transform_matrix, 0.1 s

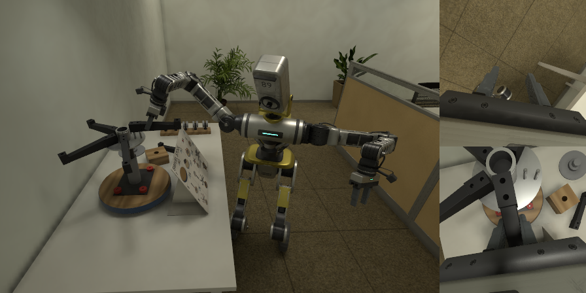R 323 -524 380, 10 -43 -90, -94 -35 6, 26. L 320 389 176, 29 0 -96, 63 -75 19, 52. Base. Camera 1157 56 839, -83 -24 -51, -29 96 1
right matrix: 0.337 -0.936 0.097 0.323 -0.834 -0.345 -0.430 -0.524 0.436 0.064 -0.898 0.380; gripper: 0.026
left matrix: 0.721 0.631 0.287 0.320 0.658 -0.753 0.002 0.389 0.218 0.187 -0.958 0.176; gripper: 0.052
base: 0.000 0.000 0.000

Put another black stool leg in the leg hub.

right matrix: 0.337 -0.936 0.098 0.322 -0.835 -0.346 -0.428 -0.524 0.435 0.063 -0.898 0.375; gripper: 0.000
left matrix: 0.721 0.631 0.287 0.320 0.658 -0.753 0.002 0.389 0.217 0.187 -0.958 0.176
